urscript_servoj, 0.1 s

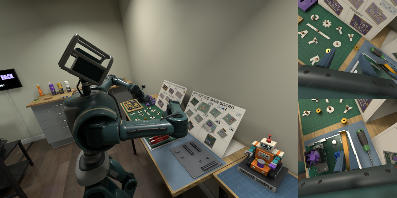R joints 83 18 -96 82 -81 47 -25, 504 78 107, 7 59 -81, 99 -11 0, 11. L joints 111 64 -114 134 -122 84 98, 431 285 186, 52 25 -82, 43 -90 0, 67. Torso joints 436. Base. Camera 104 -730 643, 29 89 -36, 92 -36 -13
servoj([1.4564, 0.3097, -1.6821, 1.4393, -1.4081, 0.8224, -0.4324]) # right
rq_move(229) # right
servoj([1.9327, 1.1216, -1.9897, 2.3457, -2.1368, 1.4645, 1.7171]) # left
rq_move(100) # left
set_torso([0.436])
set_base([0.000, 0.000, 0.0000])

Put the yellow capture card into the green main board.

servoj([1.4149, 0.2373, -1.6492, 1.3361, -1.3476, 0.8695, -0.6068]) # right
rq_move(254) # right
set_base([0.000, 0.000, 0.0001])
